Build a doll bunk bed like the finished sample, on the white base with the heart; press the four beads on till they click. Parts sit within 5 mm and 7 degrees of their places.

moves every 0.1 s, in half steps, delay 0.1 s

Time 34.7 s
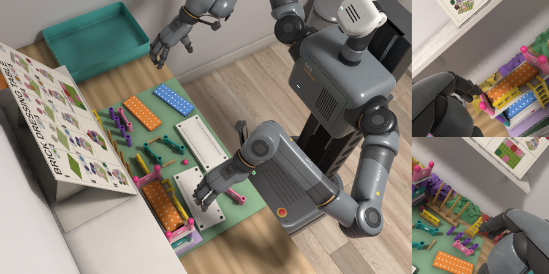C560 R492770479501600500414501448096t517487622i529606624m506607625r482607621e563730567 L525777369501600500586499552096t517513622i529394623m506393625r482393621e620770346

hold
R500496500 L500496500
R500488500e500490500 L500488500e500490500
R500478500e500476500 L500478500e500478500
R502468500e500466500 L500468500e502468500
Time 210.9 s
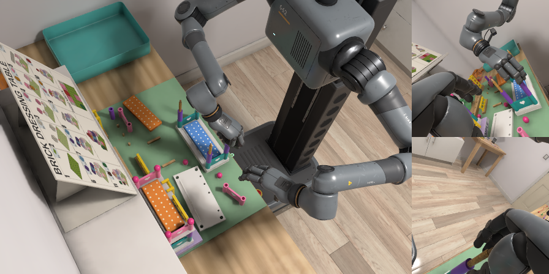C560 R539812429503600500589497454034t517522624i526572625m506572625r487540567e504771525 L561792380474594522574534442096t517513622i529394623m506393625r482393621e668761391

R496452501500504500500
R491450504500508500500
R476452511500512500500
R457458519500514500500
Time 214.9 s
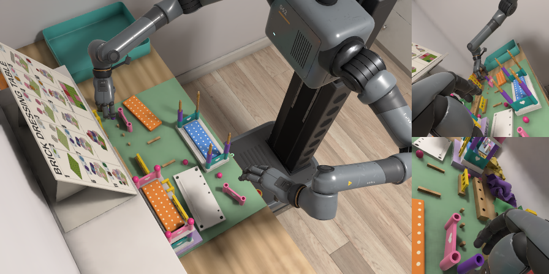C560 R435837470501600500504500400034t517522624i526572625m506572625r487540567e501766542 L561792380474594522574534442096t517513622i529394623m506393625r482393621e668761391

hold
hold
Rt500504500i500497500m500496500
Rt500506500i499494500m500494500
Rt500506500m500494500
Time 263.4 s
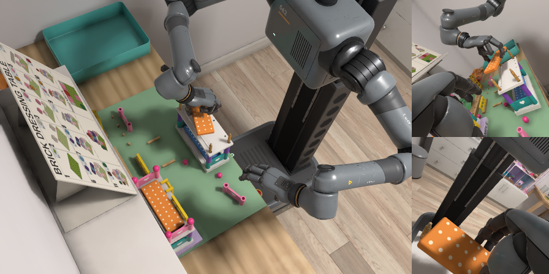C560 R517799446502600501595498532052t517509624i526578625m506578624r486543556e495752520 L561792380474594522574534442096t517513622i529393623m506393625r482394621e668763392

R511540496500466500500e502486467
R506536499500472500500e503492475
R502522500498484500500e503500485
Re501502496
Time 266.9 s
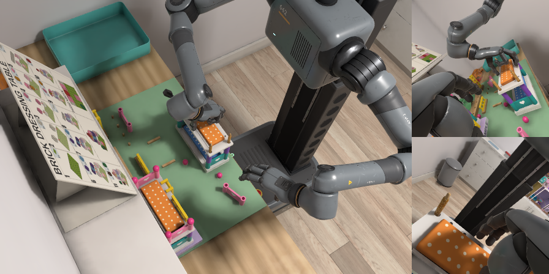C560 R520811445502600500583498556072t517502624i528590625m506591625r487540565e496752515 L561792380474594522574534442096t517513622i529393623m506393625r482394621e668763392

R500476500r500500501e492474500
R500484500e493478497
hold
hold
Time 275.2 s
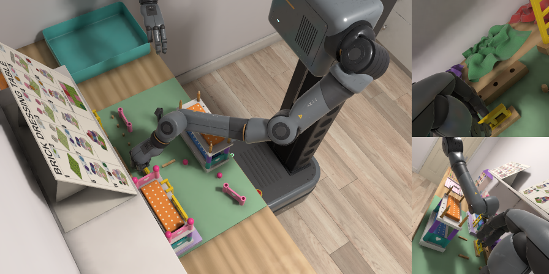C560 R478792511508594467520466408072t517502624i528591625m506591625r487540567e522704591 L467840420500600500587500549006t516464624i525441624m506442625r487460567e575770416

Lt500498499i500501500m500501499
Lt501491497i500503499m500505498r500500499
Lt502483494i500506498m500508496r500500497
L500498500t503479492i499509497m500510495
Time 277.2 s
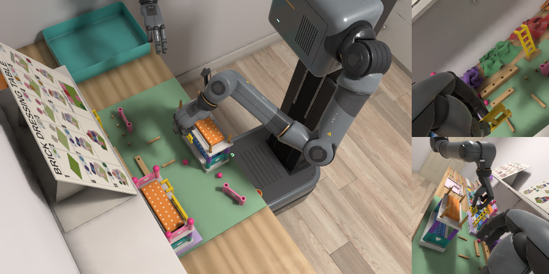C560 R478792511508594467520466408072t517502624i528591625m506591625r487540567e522704591 L508800434499600501587501549003t517462623i524442624m506444625r486458556e606779404

L591484535e555510501
L588492533e558508503
L577504528e555504501
L562516522
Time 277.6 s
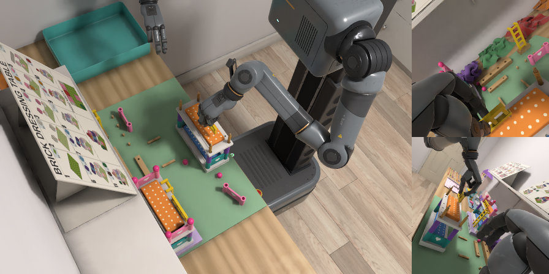C560 R478792511508594467520466408072t517502624i528591625m506591625r487540567e522704591 L524798440499600501587500549003t517462623i524442624m506444625r486458556e615780404

L540526515502500498500
L522528510
L509518504
L502506502500500498500
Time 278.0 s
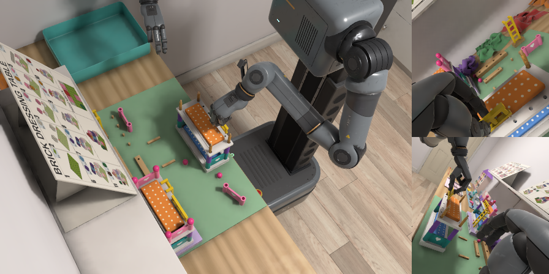C560 R478792511508594467520466408072t517502624i528591625m506591625r487540567e522704591 L532802443500600501587499549003t517462623i524442624m506444625r486458556e624780404

hold
hold
L500502500
L500506500498502500500
L500510500496504501500
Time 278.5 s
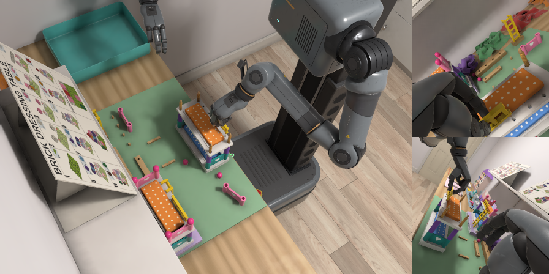C560 R478792511508594467520466408072t517502624i528591625m506591625r487540567e522704591 L532803443501600501587499549003t517462623i524442624m506444625r486458556e624780404

L500510500496504503500
L502510502496504503500
L502512502496504501500
L500512500
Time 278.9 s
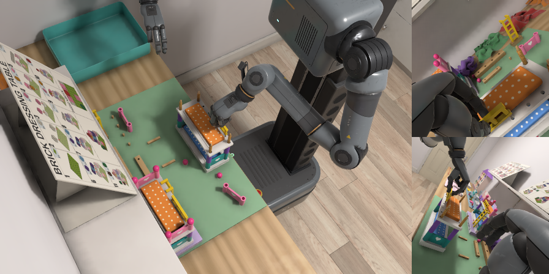C560 R478792511508594467520466408072t517502624i528591625m506591625r487540567e522704591 L532805443499600498589502546003t517462623i524442624m506444625r486458556e625780403

L500512498
L500512500
L500510500
L500510500
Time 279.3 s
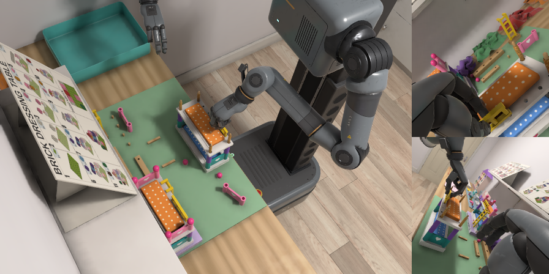C560 R478792511508594467520466408072t517502624i528591625m506591625r487540567e522704591 L532808443499600497589502545003t517462623i524442624m506444625r486458556e626780403

L502508500
hold
L500504500
hold
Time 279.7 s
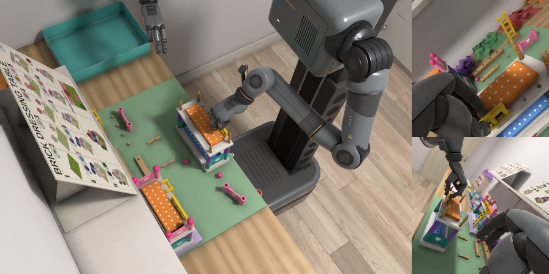C560 R478792511508594467520466408072t517502624i528591625m506591625r487540567e522704591 L532809443499600497589502546003t517462623i524442624m506444625r486458556e627780403

L500500500
hold
hold
hold
hold
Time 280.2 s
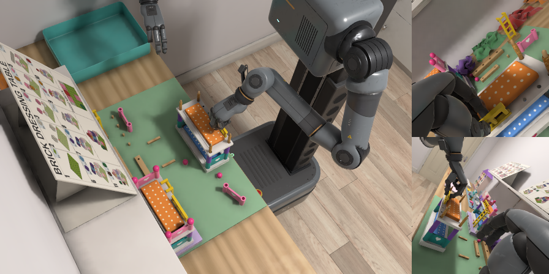C560 R478792511508594467520466408072t517502624i528591625m506591625r487540567e522704591 L532809443499600497589502546003t517462623i524442624m506444625r486458556e626780403

hold
Lt501486495i499507498m500508496
Lt500495499i500502500m500503499
Lt500501500i500499500m500499500
Lt500501500m500499500
Lt500502500i500498500m500498500
Lt500502500i500498500m500498500
Lt500506500i501494500m500493500r500501502
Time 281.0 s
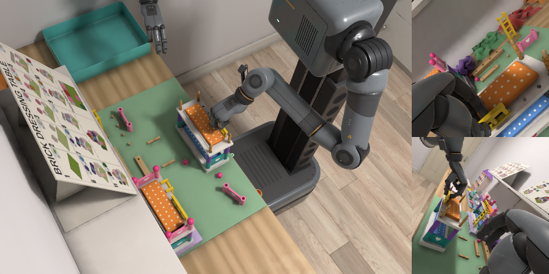C560 R478792511508594467520466408072t517502624i528591625m506591625r487540567e522704591 L532809443499600497589502546007t516464624i525440624m506442625r486458556e626780403

Lt500509500i501492500m500491500r500501505
Li501494500r500501505
Li500498500r500501506
Lm500499499r500501505
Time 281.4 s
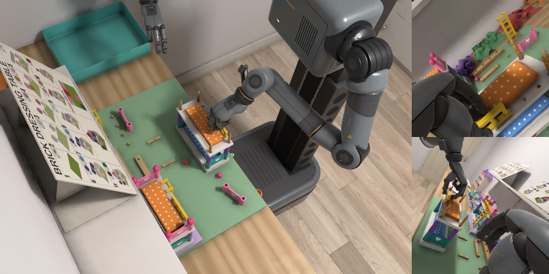C560 R478792511508594467520466408072t517502624i528591625m506591625r487540567e522704591 L532809443499600497589502546024t516473624i525433624m506433625r487459561e626780403

Lr500501504
Lr500500503
hold
hold
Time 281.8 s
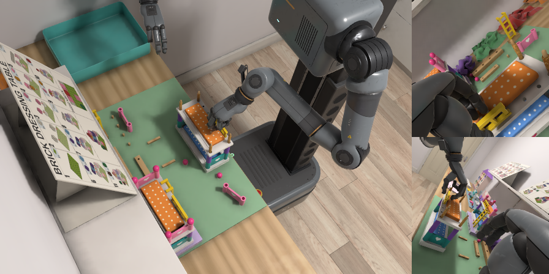C560 R478792511508594467520466408072t517502624i528591625m506591625r487540567e522704591 L532809443499600497589502546025t516474624i525433624m506433624r487460566e626780403

L500484500
L500466498500502502500
L498452492501512504500
L498446482499520504500
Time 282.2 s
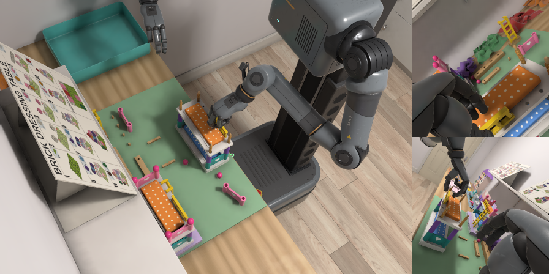C560 R478792511508594467520466408072t517502624i528591625m506591625r487540567e522704591 L532804443498600497590503544025t516474624i525433624m506433624r487460567e626780403

L497444464497526507500
L495446444498530509500
L492454428498532511500
L490462420500534510500e566478491
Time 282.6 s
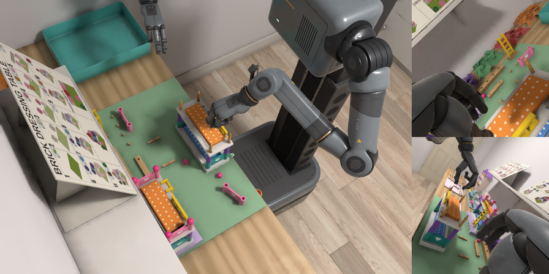C560 R478792511508594467520466408072t517502624i528591625m506591625r487540567e522704591 L531792433492600497597508525025t516474624i525433624m506433624r487460567e629774394

L495470415500534510500e573526561
L503480414500534510500e564528565
L513488414498532511500e554504538
L524492416498532511500e556476503
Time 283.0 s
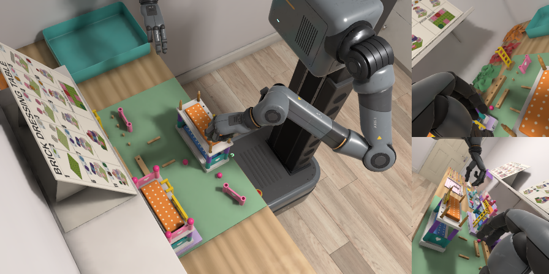C560 R478792511508594467520466408072t517502624i528591625m506591625r487540567e522704591 L530787413483599501599517496025t516474624i525433624m506433624r487460567e646773400

L540496423500534510500e566454483
L553498428502534510500e571440478
L565500436504532509500e571438486
L572502443504532507500e561448498
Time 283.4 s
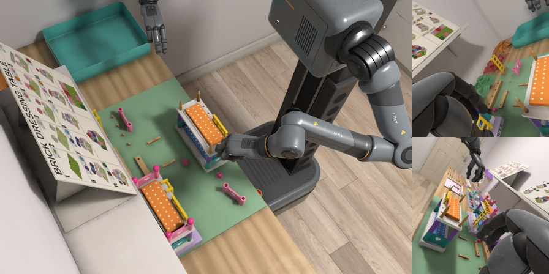C560 R478792511508594467520466408072t517502624i528591625m506591625r487540567e522704591 L539786399478597506594523475025t516474624i525433624m506433624r487460567e657765397

L573506447504534507500e547464509
L571510445504534507500
L564516444505532507500
L553520449507530505500
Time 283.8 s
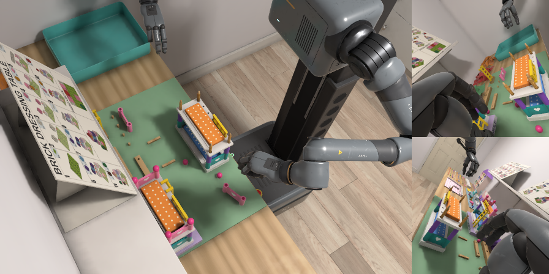C560 R478792511508594467520466408072t517502624i528591625m506591625r487540567e522704591 L555788387474595514584530454025t516474624i525433624m506433624r487460567e667756399

L535520460505526505500
L519520474503518504500
L509514486502510500500
hold
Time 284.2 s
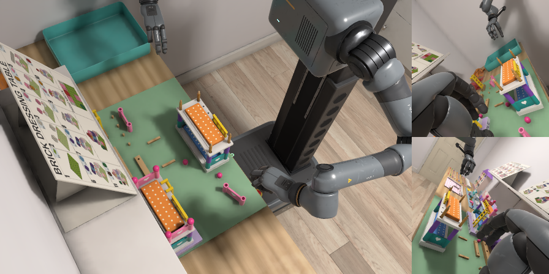C560 R478792511508594467520466408072t517502624i528591625m506591625r487540567e522704591 L561792380473594522574535443025t516474624i525433624m506433624r487460567e666757398

hold
hold
hold
R500502498500498502500
R496508491499496504500
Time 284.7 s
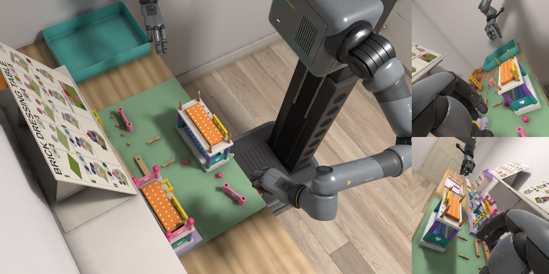C560 R478792511508594467521466408072t517502624i528591625m506591625r487540567e522704591 L562792380474594522574534442025t516474624i525433624m506433624r487460567e665757397

R492514481498492509500
R486520472495488515500
R482526463494486522500e485552495
R478530453491484526500e486564493 Le500500500
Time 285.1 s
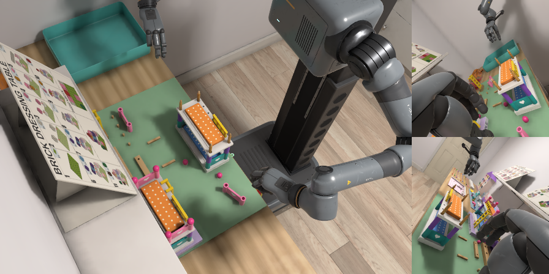C560 R476795507504594466528466410072t517502624i528591625m506591625r487540567e520708590 L562792380474594522574534442025t516474624i525433624m506433624r487460567e665757397

R475534444489484529500e485574487
R469534435489484535500e486582480
R464532430487486539500e491586477
R460530424484488542500e496592470
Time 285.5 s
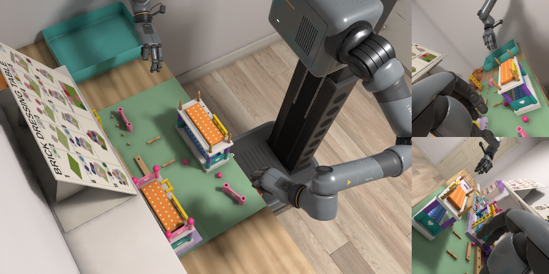C560 R469802493486589457548468418072t516502624i528591625m506591625r487540567e516729586 L562792380474594522574534442025t516474624i525433624m506433624r487460567e665757397

R458528423484490542500e501598463
R456524423484494544500e510598459
R455522429484500544500e518598456
R455520436486504542500e525594452
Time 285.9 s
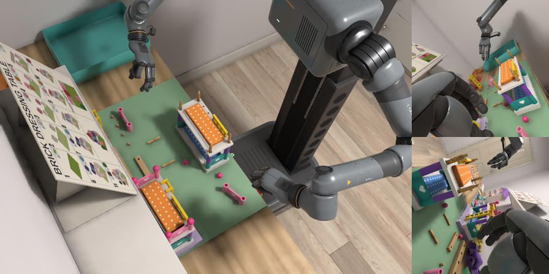C560 R460807478466577446561475425072t516502624i528591625m506591625r487540567e517745580 L562792380474594522574534442025t516474624i525433624m506433624r487460567e665757397

R456520443487508539500e530588447
R460520453491510536500e536580446
R464520462492512532500e540572445
R470522471495514527500e543562449
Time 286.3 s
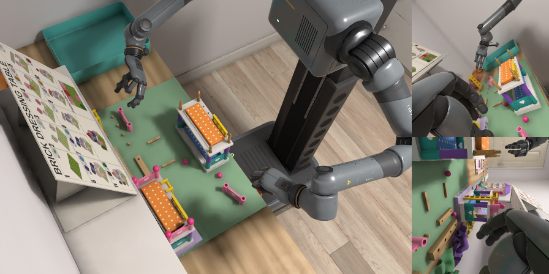C560 R450811465444559442564486424072t516502624i528591625m506591625r487540567e523764568 L562792380474594522574534442025t516474624i525433624m506433624r487460567e665757397

R476522480497514525500e541552451
R481522487500514520500e538544456
R486520491501512516500e533534463
R489518494500510512500e526526468
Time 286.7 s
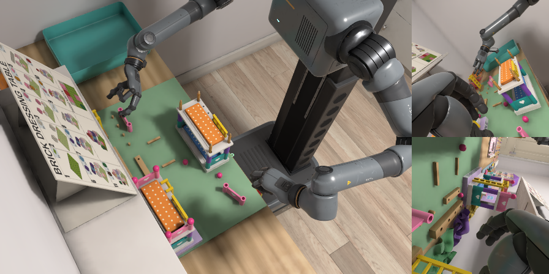C560 R443816461429546447558496419072t516502624i528591625m506591625r487540567e531776557 L562792380474594522574534442025t516474624i525433624m506433624r487460567e665757397

R493514497502508508500e522518477
R498508498501506504500e513510485
Re507504493
R500502500
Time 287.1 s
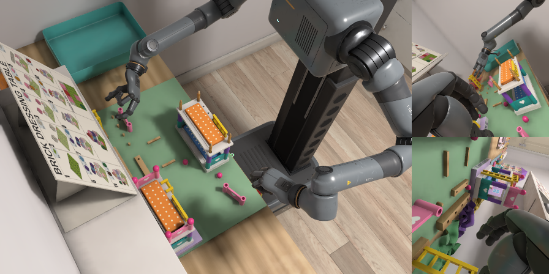C560 R441818460423542452553500415072t516502624i528591625m506591625r487540567e536780552 L562792380474594522574534442025t516474624i525433624m506433624r487460567e665757397

hold
hold
R495506497m500499500
R489516496t500504500i500496500m500495500
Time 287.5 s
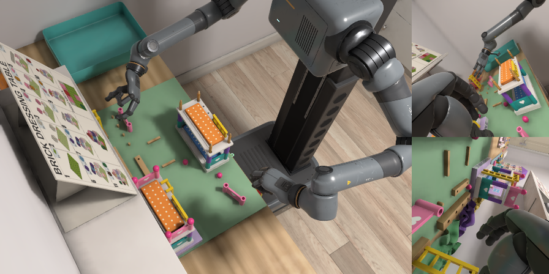C560 R441819460423542452553500415072t516502624i528591625m506591625r487540567e536780552 L562792380474594522574534442025t516474624i525433624m506433624r487460567e665757397

R485532495
R483546495t500504500i500496500m500495500
R487548496t500504500i500496500m500495500
R492540500t500504500i500496500
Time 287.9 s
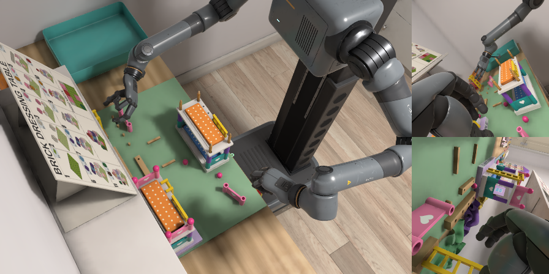C560 R438827459423542452553500415063t517506624i527586625m506586625r487540567e533779546 L562792380474594522574534442025t516474624i525433624m506433624r487460567e665757397

R496522499t500504500i500496500
Rt500501500i500499500
Rt500505500i500498500m500496500r500500499
Rt500501500i500499500m500499500r500501500
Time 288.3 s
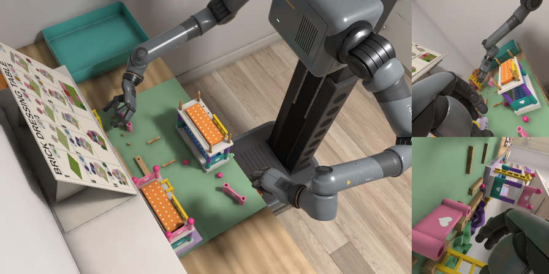C560 R437831459423542452553500415056t517510624i527583625m506583625r487540567e532779544 L562792380474594522574534442025t516474624i525433624m506433624r487460567e665757397

R498502498t500506500i500496500m500497500r500500499
R486512491t500499500i500500499m500502500r500500501
R476522482t500499500i500501500
R471526479500500502500m500502500
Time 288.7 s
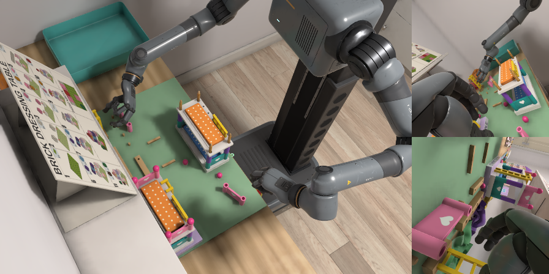C560 R435832457423542452553500415051t517513624i527581624m506581625r487540566e529778540 L562792380474594522574534442025t516474624i525433624m506433624r487460567e665757397

R470524482
R474518483
R479510488
R491504494
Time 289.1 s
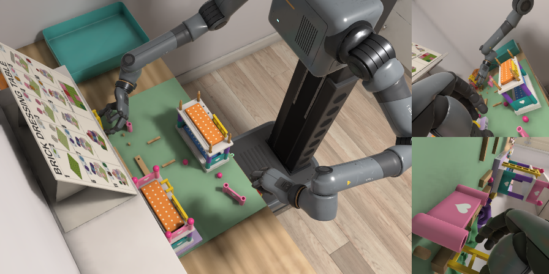C560 R429837453423541452553500415054t517512624i527582625m506582625r487540567e523775531 L561792380474594522574534442025t516474624i525433624m506433624r487460567e665757397

R498502498
hold
hold
Rt500503500i500497500m500497500
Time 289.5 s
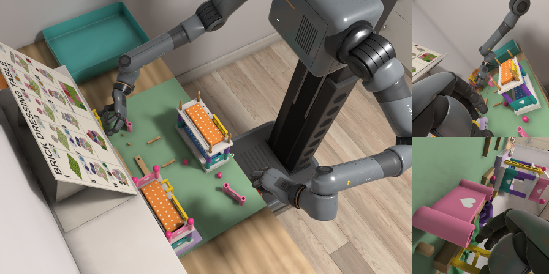C560 R429838453423541452553500415054t517512624i527582625m506582625r487540567e522774530 L562792380474594522574534442025t516474624i525433624m506433624r487460567e665757397

Rt500505500i500495500m500495500
Rt500505500m500495500
Rt500504500i500495500m500495500
Rt500504500i500495500m500495500
Rt500504500i499494500m500495500
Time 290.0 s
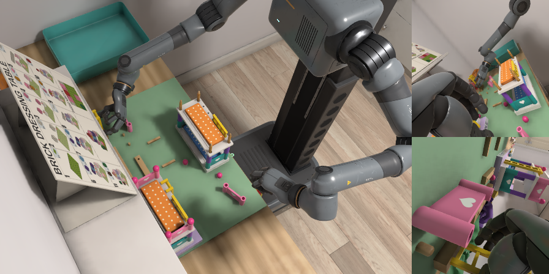C560 R429838453423541452553500415042t517517624i526576625m506576625r487540567e522774530 L562792380474594522574534442025t516474624i525433624m506433624r487460567e665757397

Rt500504500i499494500m500495500
Rt500499500i500497500m500499500
Rt500506499i500497499m500498499r500500499
Rt501512498i500495499m500495498r500500497
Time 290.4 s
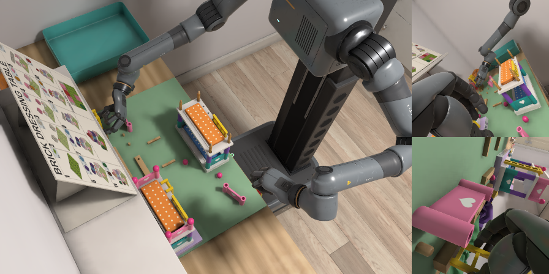C560 R429837453423541452553500415038t517518624i526572625m506573625r487540567e522774530 L562792380474594522574534442025t516474624i525433624m506433624r487460567e665757397

Rt501517496i499493498m500493497
Rt501516497m500493498r500500497e494498509
Rt501516497i499491498m500492498r500500497e489494516
R500498500r500500497
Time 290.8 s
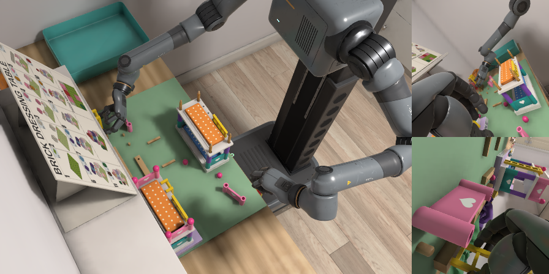C560 R429838453423541452553500415035t516520623i526572625m506572624r487540564e521774532 L562792380474594522574534442025t516474624i525433624m506433624r487460567e665758397

R500490500r500500497e495494515
R500480500
R500470500t502516497r500500497
R502466502
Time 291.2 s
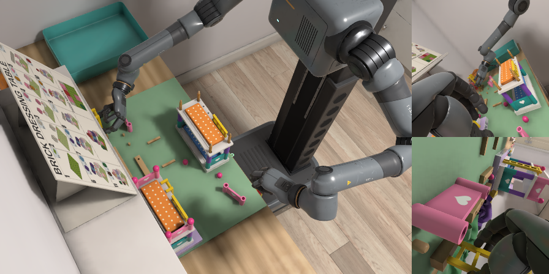C560 R428835453423541452553500415035t516520623i526572625m506572624r487540560e521773536 L562792380474594522574534442025t516474624i525433624m506433624r487460567e665757397

R509466504
R522466508r500501498
R541468520
R557470531
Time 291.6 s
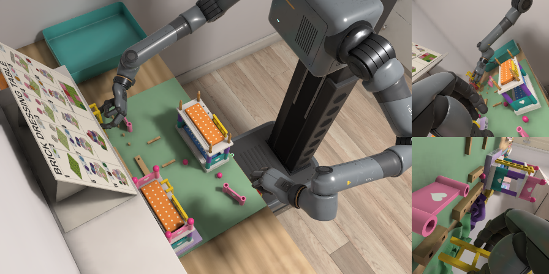C560 R431828454423541452553500415035t517520623i526572625m506572624r487541558e523774542 L561792380474594522574534442025t516474624i525433624m506433624r487460567e665757397

R571474547r500502499
R579474560e558498597
R579476570
R576478575
